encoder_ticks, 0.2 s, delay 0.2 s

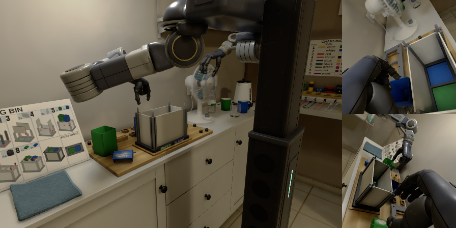R joints 96 77 -68 106 131 -87 -57, 341 -286 355, 10 29 -95, 30 90 31, 42, tips 15 18 124, 21 75 125, 4 75 125, -12 76 122, -28 78 110. L joints 44 74 -79 95 95 -66 -28, 471 68 246, -2 -6 -100, -27 96 -5, 37, tips 15 -12 124, 15 -84 125, 6 -44 75, -10 -40 66, -22 -39 59. Torso joints 667. Base. Camera -317 658 449, 69 -67 -27, -70 -71 -2
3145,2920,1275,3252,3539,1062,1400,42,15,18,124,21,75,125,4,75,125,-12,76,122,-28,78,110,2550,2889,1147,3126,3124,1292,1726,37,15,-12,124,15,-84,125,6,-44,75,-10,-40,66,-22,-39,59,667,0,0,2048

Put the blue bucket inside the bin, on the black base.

3146,2919,1276,3252,3539,1062,1400,42,15,18,125,21,75,125,4,76,125,-12,76,121,-28,78,110,2471,2896,1095,3089,2948,1406,1991,28,15,-17,124,16,-75,125,6,-44,74,-9,-40,66,-21,-39,59,667,0,0,2048
